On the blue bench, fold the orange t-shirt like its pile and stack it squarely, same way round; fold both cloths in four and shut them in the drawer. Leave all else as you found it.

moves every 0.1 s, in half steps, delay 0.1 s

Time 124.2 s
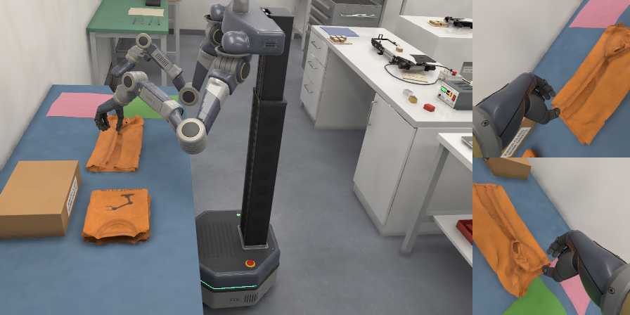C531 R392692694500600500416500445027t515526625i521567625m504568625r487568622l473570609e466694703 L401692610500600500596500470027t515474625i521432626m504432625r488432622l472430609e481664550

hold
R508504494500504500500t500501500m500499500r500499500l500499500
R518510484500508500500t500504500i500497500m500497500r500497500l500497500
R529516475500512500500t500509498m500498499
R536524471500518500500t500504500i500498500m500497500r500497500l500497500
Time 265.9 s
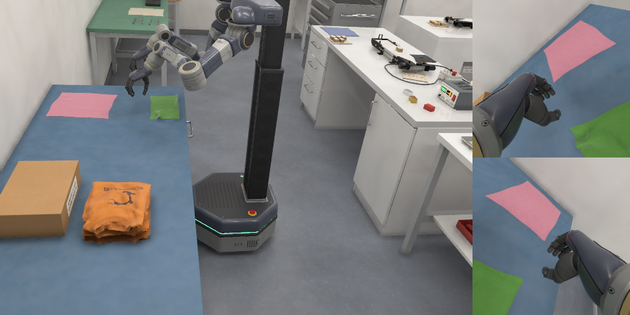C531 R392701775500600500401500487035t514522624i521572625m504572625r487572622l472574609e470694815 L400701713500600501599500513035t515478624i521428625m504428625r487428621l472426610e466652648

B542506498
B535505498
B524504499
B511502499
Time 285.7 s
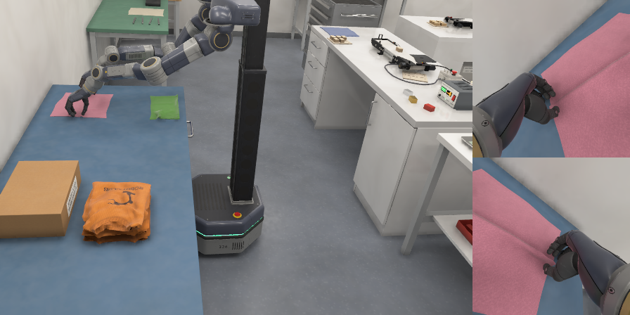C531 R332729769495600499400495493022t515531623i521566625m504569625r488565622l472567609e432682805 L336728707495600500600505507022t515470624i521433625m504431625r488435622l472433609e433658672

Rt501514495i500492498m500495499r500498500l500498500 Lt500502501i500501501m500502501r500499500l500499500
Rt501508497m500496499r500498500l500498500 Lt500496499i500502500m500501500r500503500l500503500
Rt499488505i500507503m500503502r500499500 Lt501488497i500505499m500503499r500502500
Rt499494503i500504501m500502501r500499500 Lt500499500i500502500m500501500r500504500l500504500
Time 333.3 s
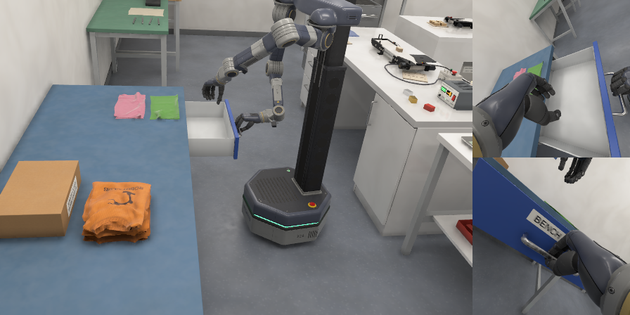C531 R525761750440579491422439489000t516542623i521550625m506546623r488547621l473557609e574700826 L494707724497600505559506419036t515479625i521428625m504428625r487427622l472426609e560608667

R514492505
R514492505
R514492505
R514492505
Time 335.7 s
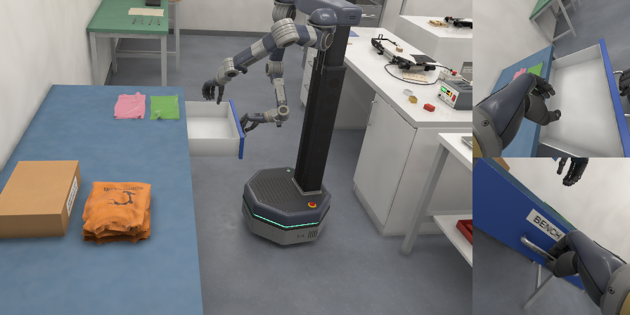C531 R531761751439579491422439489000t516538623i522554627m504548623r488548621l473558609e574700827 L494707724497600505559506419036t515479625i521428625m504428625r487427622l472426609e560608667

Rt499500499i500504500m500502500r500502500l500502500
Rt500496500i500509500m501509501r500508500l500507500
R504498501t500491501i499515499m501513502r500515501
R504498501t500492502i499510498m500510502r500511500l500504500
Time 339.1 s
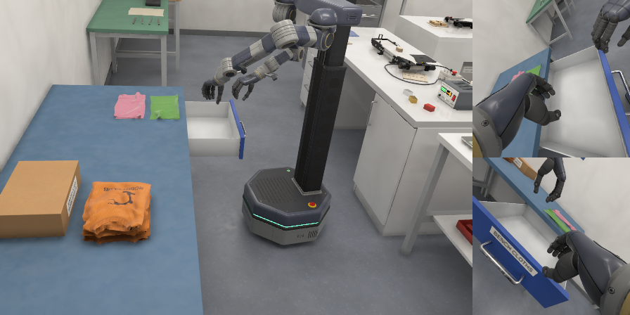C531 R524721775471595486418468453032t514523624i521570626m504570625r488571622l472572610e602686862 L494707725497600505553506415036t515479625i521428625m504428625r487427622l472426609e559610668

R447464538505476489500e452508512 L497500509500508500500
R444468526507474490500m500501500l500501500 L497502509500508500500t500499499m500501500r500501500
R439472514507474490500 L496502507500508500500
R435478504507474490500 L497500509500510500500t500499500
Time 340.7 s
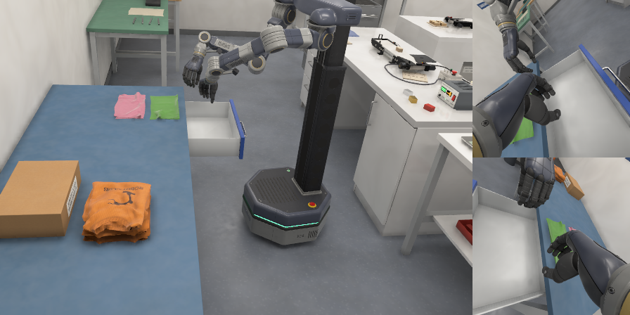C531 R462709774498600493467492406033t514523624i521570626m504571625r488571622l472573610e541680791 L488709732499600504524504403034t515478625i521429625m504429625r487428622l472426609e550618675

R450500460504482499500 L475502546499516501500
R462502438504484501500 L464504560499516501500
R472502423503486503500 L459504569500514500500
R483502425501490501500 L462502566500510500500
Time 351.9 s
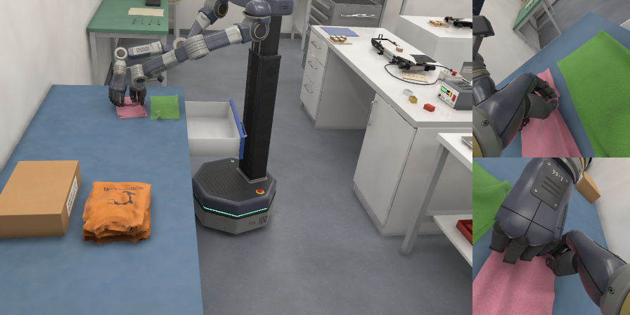C531 R379729741500600497504497400001t517545621i521560625m504561624r488557622l473559609e446670794 L403729745499600504526504404000t517456621i522441625m504442625r487446622l472444609e472640706

R504500493t499492502i500501500m501501500r500505500l499505500
R506498491t499486503i500505501m500504501r500508500l500507500
R504500490t499486503m500504501r500506500l500506500
R503500489501500501500t499487502i500508501m500506501r500507500l500507500
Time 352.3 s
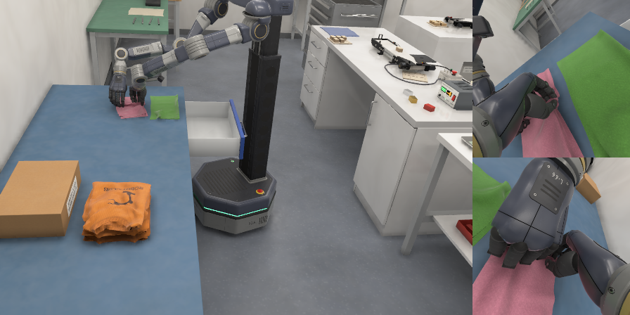C531 R380729739500600497504497400012t515536624i521561625m504563625r488563622l473564609e446670793 L403729745499600504526504404000t517455621i522441625m504442625r487447622l472445609e472640706

R504500490t499489501i500507500m500504500
Rt499490500i500506500
Ri500502500l500501500
R501500501t500495500i500499500
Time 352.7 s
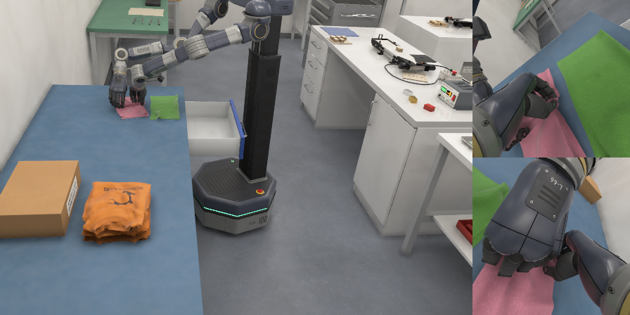C531 R380728737499600498504498400028t514525624i521569625m504567625r487568622l473570609e446669793 L403729745499600504526504404000t517455621i522441625m504442625r487447622l472445609e472640706

hold
Rt501504500m500499500r500495500l500495500
Rt501511498i500496499m500497499
Rt502518496i500493498m500496499
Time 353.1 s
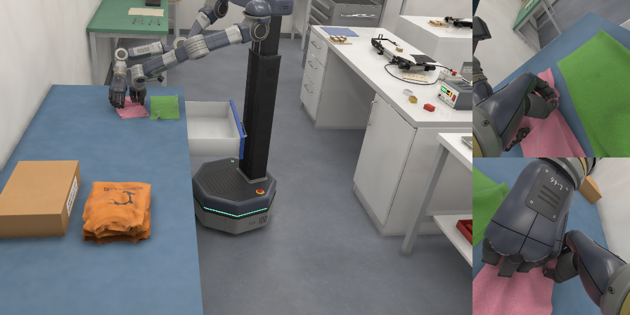C531 R380728737499600498504498400025t515527624i521567625m504567625r487565622l473566609e446669793 L403729745499600504526504404000t517455621i522441625m504442625r487447622l472445609e472640706

Rm500496499r500497500l500498500
R501502501t501506499i500497500l500498500
R501504501t499488503i500506502m500504501r500503500l500503500
R501504501r500506500l500505500
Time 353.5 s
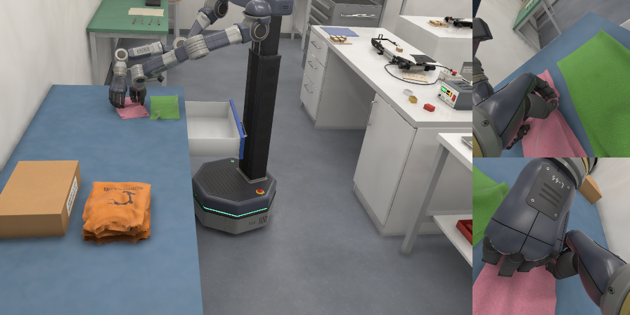C531 R380729737499600498504498400010t516537622i521561624m504564624r487563622l473565609e446669793 L403729745499600504526504404000t517455621i522441625m504442625r487447622l472445609e472640706

R501498501t499486503i500507502m500504501 L501498501500500500500
Rt499489502i500506501
R503502500t500492502i500504501 Li498515494
Ri500503500 Lt502481491
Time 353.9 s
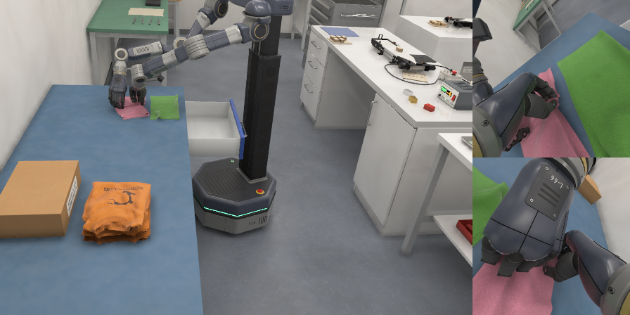C531 R380728737499600498504498400028t515525624i521568626m504567625r487568622l473569609e446669793 L403728745499600504526504404000t517455621i522441625m504443625r487447622l472445609e472640706

Rt500495501
hold
Rt500503500i500496500m500497500r500496500l500497500
Rt501511498i500494499m500498499r500494500l500495500
Rt502522494i500489497m500495498
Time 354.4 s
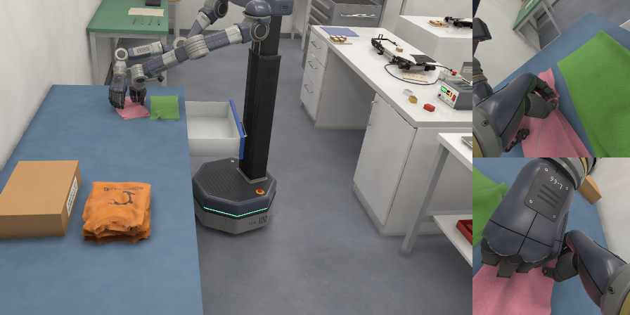C531 R380728737499600498504498400027t515525625i521568626m504566625r487566622l473568609e446669793 L403728745499600504526504404000t516455621i521441625m504443625r487447622l472445609e472640706

Rt503530489i500486495m500493497r500496500l500496500
Rt502520492i500490497
R501502501t501507497i500496499m500497500r500498500l500498500
Rt500503500i499497500l500498500
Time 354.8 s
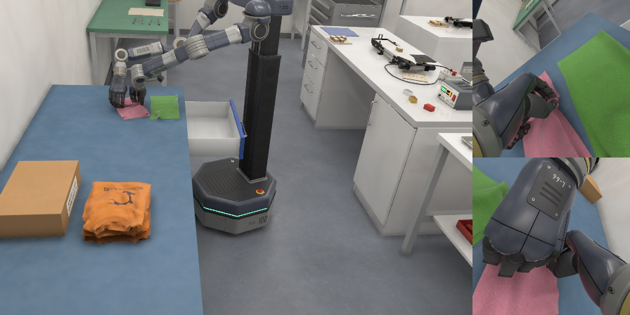C531 R380729737499600498504498400000t517545620i521559623m504561623r487561622l473563609e446669793 L403728745499600504526504404000t516455621i521441625m504443625r487447622l472445609e472640706

R503502503t500499501i499498500m500500501r500498500l500498500
R501504501t499497502i500499501r500498500l500498500
Rt499496502i500500501r500497500l500497500
R503504503t499495502m500500501
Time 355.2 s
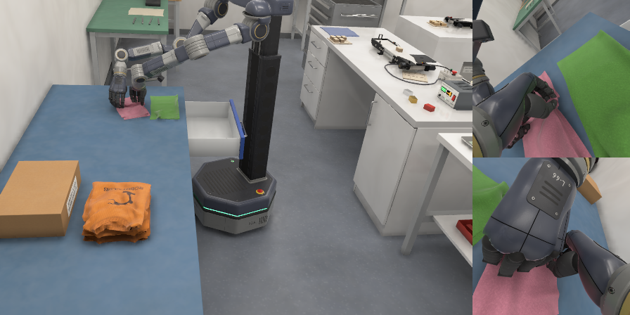C531 R380729737499600498504498400002t516543621i521558624m504560624r487559622l473561609e446669793 L403728745499600504526504404000t516455621i521441625m504443625r487447622l472445609e472640706

hold
R503506503t500498501m500499501r500499500
Rt501505498i500497499m500497499l500499500
Rt501512495i500494498m500495498r500499500
Rt502519491i500490496m500494497
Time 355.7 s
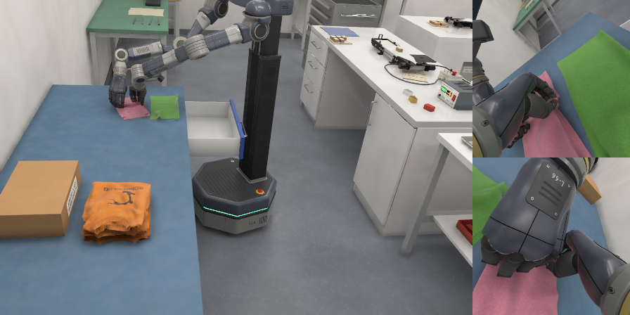C531 R380729737499600498504498400000t516542621i521557624m504558624r487556622l473558609e446669793 L403728745499600504526504404000t516455621i521441625m504443625r487447622l472445609e472640706

Rt502519492i500490496
hold
Ri499489496m501495498r500499500
Rt502518491l500499500
R504504501i499488496m501494498
Rr500499500
hold
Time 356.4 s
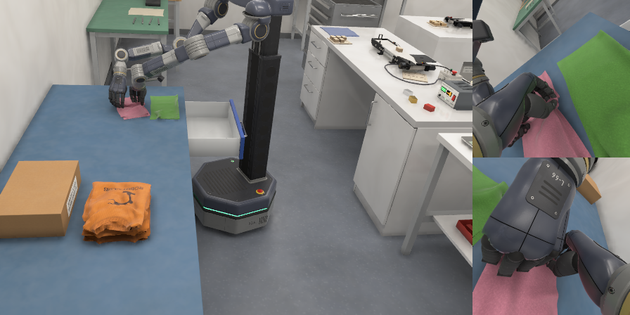C531 R380729737499600498504498400000t516543622i521558624m505557624r488555622l473557609e446669793 L403728745499600504526504404000t516455621i521441625m504443625r487447622l472445609e472640706

Rt502519491l500499500
Ri499487496
R501498501500500500500
Rm500494498r500499500
R504500501500498500500t502519491l499499500
R504498501500496500500t501514494i500490496m500496499r500500499l499500500
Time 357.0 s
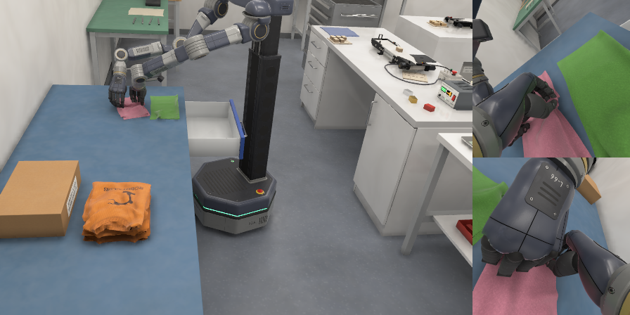C531 R380729737499600498504498400000t516543622i521557625m504556624r488554622l473556609e446669793 L403728745499600504526504404000t516455621i521441625m504443625r487447622l472445609e472640706

R504496501t500502500i500497499m500501501r500504500l500504500
R501494501500498500500t499492502i500502500m500504501r500506500l500506500
R503492500500498500500t498491502i500503501m500504501r500506500l500506500
R501492501500498500500t498490502
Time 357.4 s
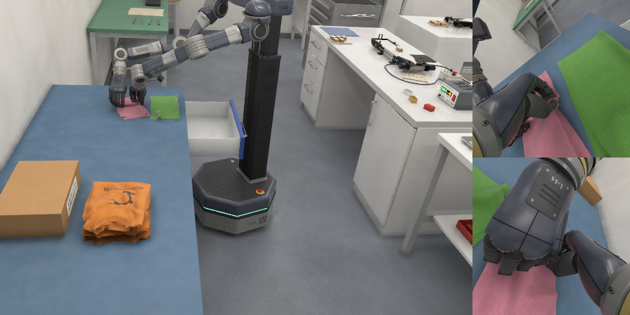C531 R380728737500600498506498400006t516538623i521559625m504559625r488559622l473561609e446668793 L403728745499600504526504404000t516455621i521441625m504443625r487447622l472445609e472640706

Rt499495501
Rt500499500
hold
Rt500499500i500502500m500502500r500502500l500502500
R504498499500498500500t500498500
R507498496500494500500t500497500i500503500m500503500r500503500l500503500
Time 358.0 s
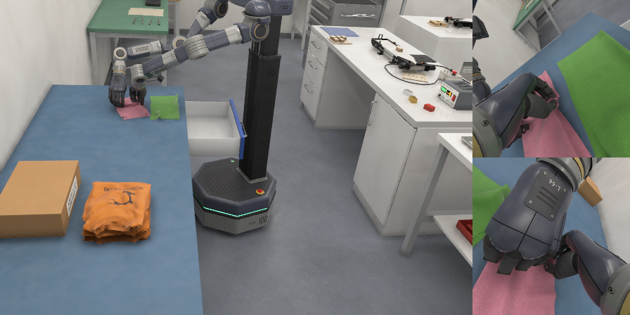C531 R380727737500600498507498400013t515533624i521561626m504561625r487562621l472564609e445668793 L403728745499600504526504404000t516455621i521441625m504443625r487447622l472445609e472640706

R506496494500492500500t500497500m500503500r500503500l500503500
R504496496500494500500t500497500i500503500m500503500r500503500l500503500
R504496496500494500500t500497500i500503500m500503500r500503500l500503500
R506496494499494499500t500497500m500503500
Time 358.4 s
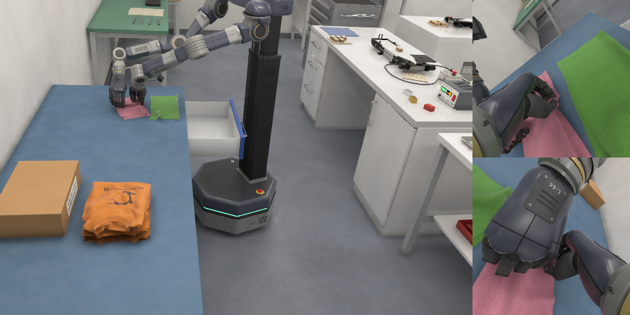C531 R381727736500600498512498401020t515529624i521564626m504564625r487565621l473567609e443666793 L403728745499600504526504404000t516455621i521441625m504443625r487447622l472445609e472640706

R506496494499494499500t500496500i500503500m500504500r500503500l500503500
R506496494500494500500
Rr500502500l500502500
R504498501500498500500
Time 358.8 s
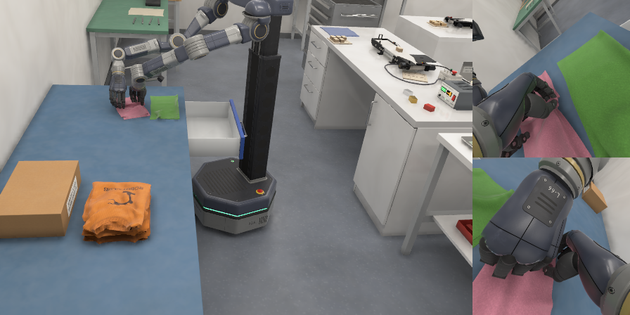C531 R382727734501600498517498401028t515526624i521567626m504568625r487568621l473570609e442664793 L403728745499600504526504404000t516455621i521441625m504443625r487447622l472445609e472640706

hold
hold
R501500501
R501504501499500501500
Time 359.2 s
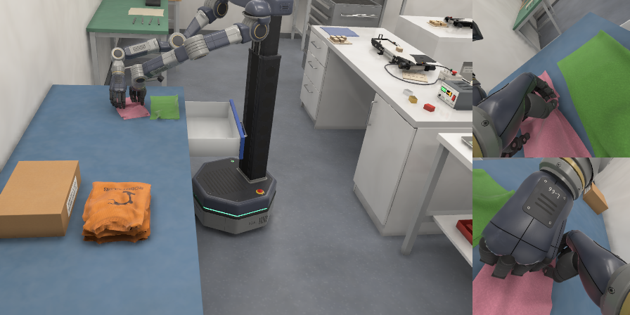C531 R382727734501600498517497402028t514525624i521568626m504569625r487569621l473571609e441664793 L403728745499600504526504404000t516455621i521441625m504443625r487447622l472445609e472640706

R501506501
R504506501
hold
hold
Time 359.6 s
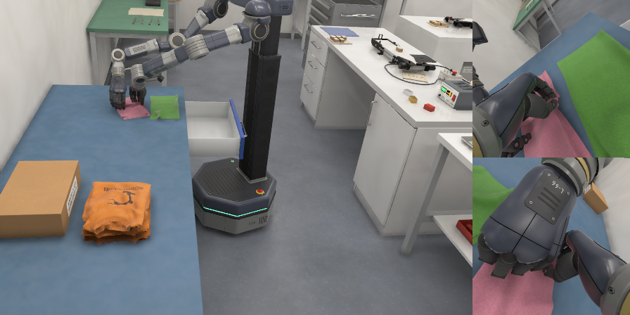C531 R382728734500600497517497402028t514525624i521568626m504569625r487569621l473571609e441664793 L403728745499600504526504404000t516455621i521441625m504443625r487447622l472445609e472640706

hold
hold
hold
R503498503
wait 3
R503500503
R503504503
R504504501
R504506501
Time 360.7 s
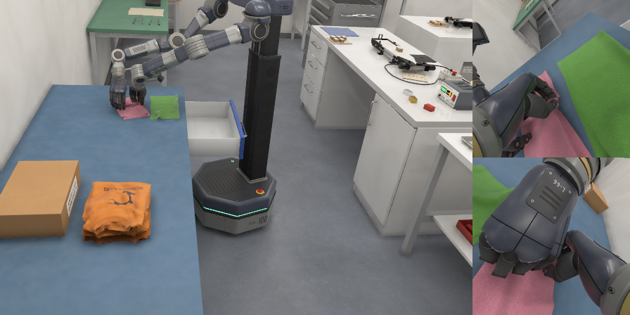C531 R382728734500600497517497402028t515525624i521568626m504569625r487569621l473571609e441664793 L403728745499600504526504404000t516455621i521441625m504443625r487447622l472445609e472640706

hold
Rt501502501i500498500m500497500r500498500l500498500
R503506506t501508499i499494499m500498500r500493500l500493500
R502506507t502517495i499490497m500495498
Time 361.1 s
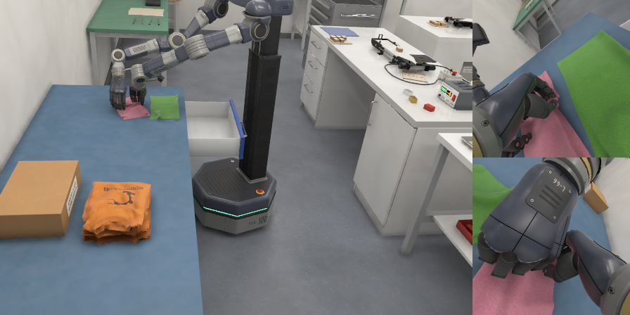C531 R381728734500600497517497402027t515526624i521567626m504567625r487568621l473570609e441664793 L403728745499600504526504404000t516455621i521441625m504443625r487447622l472445609e472640706

R503506508t503527490i499485495m500493497r500494500l500494500
R503504508t502523492i500487496m500493498
R502502507r500498500l500498500 L503500500
R500504508i500490497m500496499r500498500l500498500
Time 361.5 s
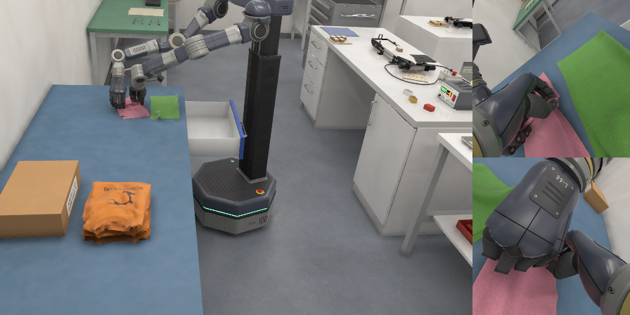C531 R381729735500600497517497402002t516543620i521559624m504561623r487561621l473563609e441665794 L403728745499600504526504404000t516455621i521441625m504443625r487447622l472445609e472640706

R502504510t502513494i499488496m500495499r500497500l500497500
R500504511t502513494i499487496r500497500l500497500
R500506508m500495499r500497500l500497500
R499504510t502514494i499486496m500495499
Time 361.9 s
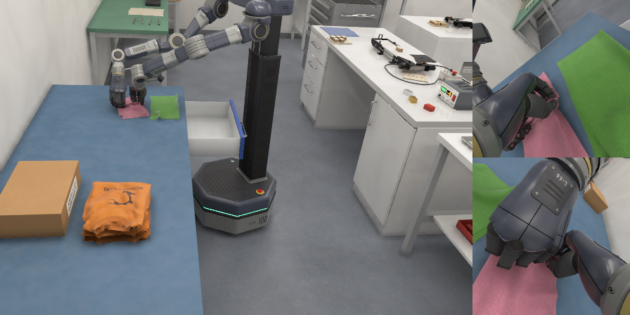C531 R381729737500600497517497402000t516544620i521559624m504560624r487558622l473560609e441665794 L403728745499600504526504404000t516455621i521441625m504443625r487447622l472445609e472640706

R500506511i499486495m500495498r500498500l500498500
R500506511t502515494i499485495m501495498r500498500l500498500
Rm501494498r500498500
Rt502515493
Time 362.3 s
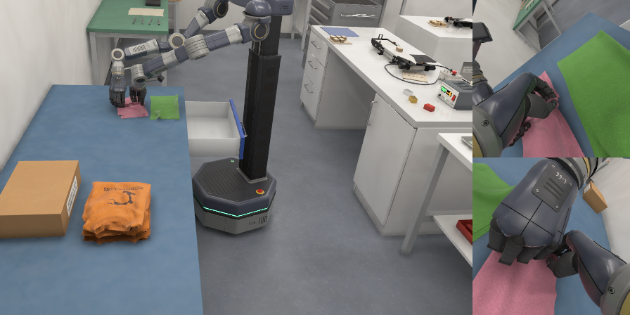C531 R380729738500600496517496402000t516545620i520559625m504559624r487555622l473557609e441665795 L403728745499600504526504404000t516455621i521441625m504443625r487447622l472445609e472640706

Rt502516493i500484494r500498500l500498500
Rm500493498
hold
R503506506i498483494
Rt502517493i498483494r500499500l500499500
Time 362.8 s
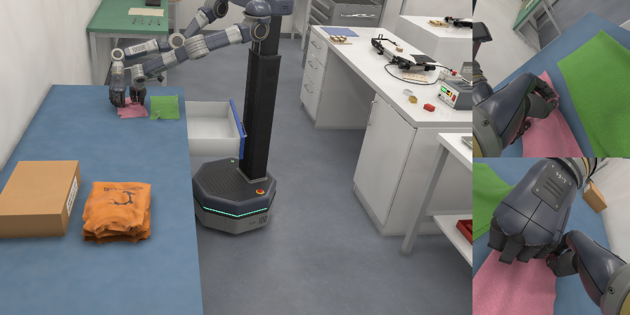C531 R380729738500600496517496402000t516545621i522559626m504557625r487553622l473555609e441665795 L403728745499600504526504404000t516455621i521441625m504443625r487447622l472445609e472640706

R504500504t502517492 L501494501
R503492506i499482493m500494497r500499500l500499500 L501486501
R503478503501502501500t502518492m501493497r500499500l500499500 L501474501
R504464501501504501500r500499500 L504464501497502500500
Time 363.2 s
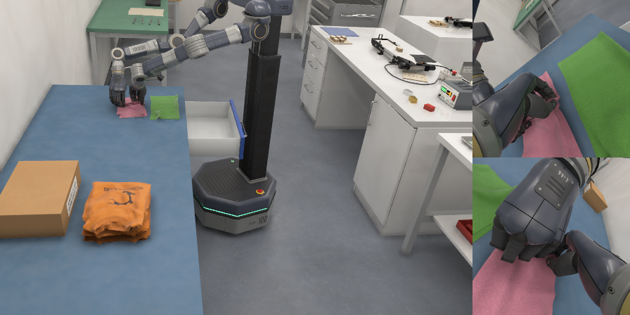C531 R380727738500600497516497401000t515545621i520559626m504557625r487552622l473554609e442666794 L403726745499600504526504404000t516455621i520441625m504443625r487447622l472445609e473638704

R507456504i500481493m501493497 L509458503
R507454507501504499500t503518491r500499500l500499500 L509454503500502500500
R507452507501506499500m500492497 L509452503500504500500
R507454507501506501500t502519491r500499500 L509454503499504499500
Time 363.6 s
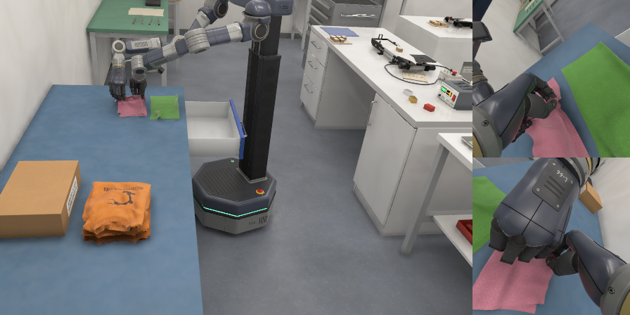C531 R381717739500600498513498401000t517545621i523558626m504556625r487551622l473553609e446667792 L404716745499600503524503403000t516455621i520441625m504443625r487447622l472445609e474630701

R509454508501504501500l500499500 L510456501499504499500
R510456510501504499500i496481492r500499500 L513456501
R513458510501504499500m501494497 L514456503500504500500
R513460510500504500500 L514460503
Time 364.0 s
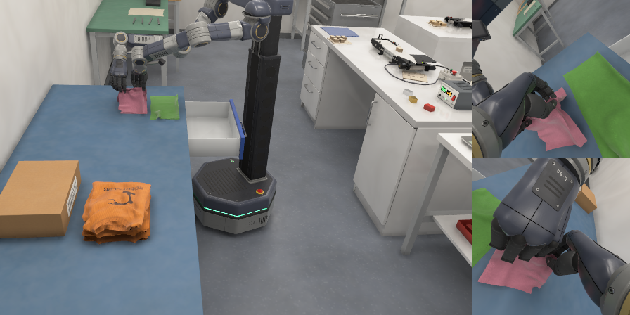C531 R383707741500600499510499400000t515546621i520559626m504555625r487550622l473552609e448668790 L406706745500600502521502402000t516455621i520441625m504443625r487447622l472445609e475623698

R516462510500504500500i500480492 L517462505499502499500
R520462511501504499500 L521462504499502499500
R524464512 L526464505
R528466511503502500500m500493497e517500488 L528466505499502501500
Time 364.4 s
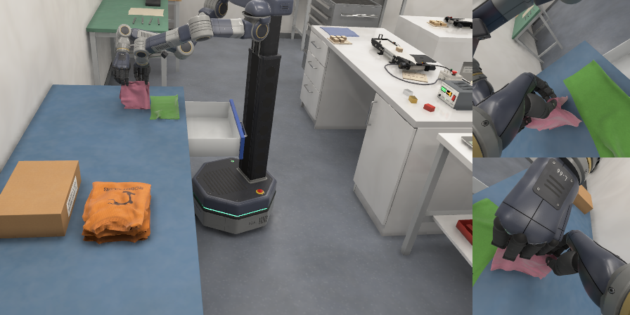C531 R387699743500600499507499400000t517546622i523558626m505555625r487550622l473552609e451669789 L410698746500600501520501402000t516455621i520441625m504443625r487447622l472445609e478615695

R531466511 L533468506
R536468512500504500500 L535468506499502499500
R536472512500504500500l500499500 L535472506499504499500
R531476511 L533476506
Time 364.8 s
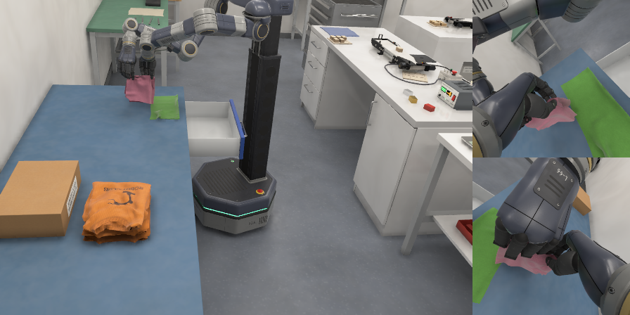C531 R394692746499600500504500400000t517546622i523558626m504554625r487550622l473552609e457671787 L418692747500600500518500402000t516455621i520441625m504443625r487447622l472445609e483608692

R526484508 L526482505
R519490507501500499500 L518488504
L510494504
Rr500499500 L504498501
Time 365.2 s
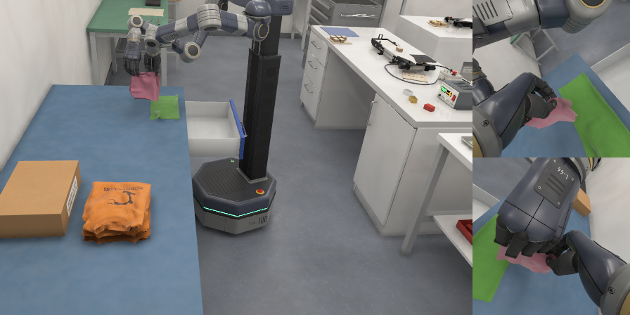C531 R398690747500600501504501400000t517546622i523558626m504554625r487550622l473551609e459672787 L421689748500600500517500402000t516455621i520441625m504443625r487447622l472445609e485605691

R501498501
hold
hold
hold
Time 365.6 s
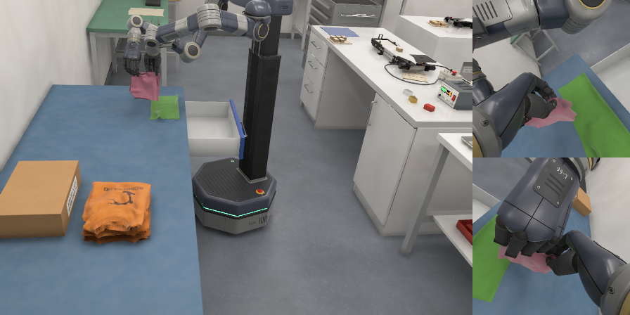C531 R398690747500600501504501400000t517546622i523558626m504554625r487549622l473551609e459672787 L422689747500600500517500402000t516455621i520441625m504443625r487447622l472445609e485605691

hold
hold
hold
hold
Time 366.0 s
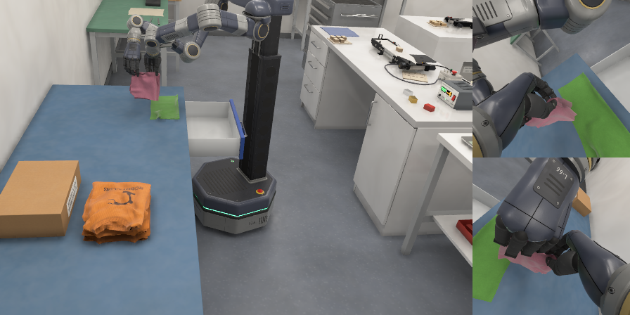C531 R398690747500600501504501400000t517546622i523558626m504554625r487549622l473551609e459672787 L422689747500600500517500402000t516455621i520441625m504443625r487447622l472445609e485605691

hold
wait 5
Le503534486
Le507558476
Le507560479
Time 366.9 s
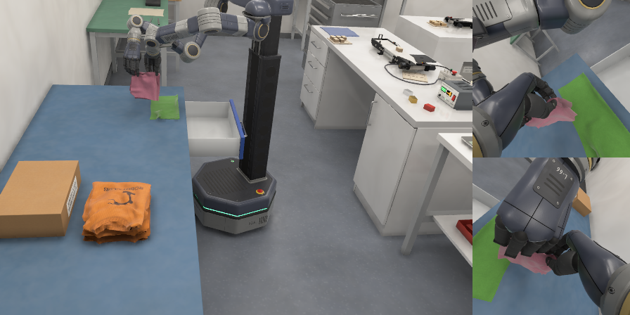C531 R398690747500600501504501400000t517546622i523558626m504554625r487549622l473551609e459672787 L422689748500600500517500401000t516455621i520441625m504443625r487447622l472445609e487611688

L501498501e510558481
Le510566484
Re497498500 Le507570490
Le507572496
